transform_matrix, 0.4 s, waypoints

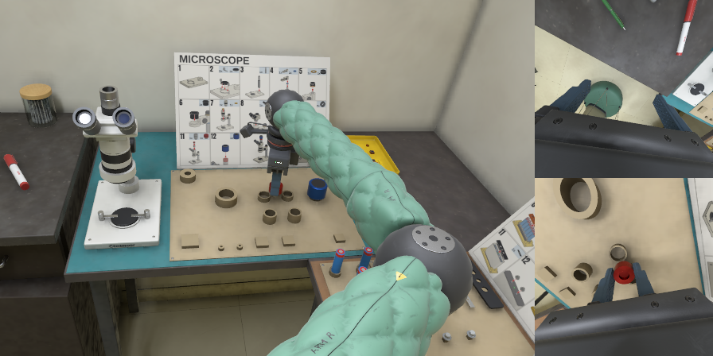R 964 -405 42, 0 0 -100, 100 -3 0, 32. L 671 237 255, 0 0 -100, 50 -87 0, 110. Camera 117 -381 680, 81 0 -59, 7 -99 10
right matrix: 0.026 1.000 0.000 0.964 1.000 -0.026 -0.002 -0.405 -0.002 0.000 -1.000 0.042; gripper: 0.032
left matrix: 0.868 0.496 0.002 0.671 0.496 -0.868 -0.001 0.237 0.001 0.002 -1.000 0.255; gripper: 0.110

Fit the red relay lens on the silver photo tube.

right matrix: 0.295 0.956 0.005 0.936 0.956 -0.295 0.003 -0.339 0.004 0.004 -1.000 0.171; gripper: 0.023
left matrix: 0.868 0.496 0.002 0.671 0.496 -0.868 -0.003 0.238 0.001 0.003 -1.000 0.255
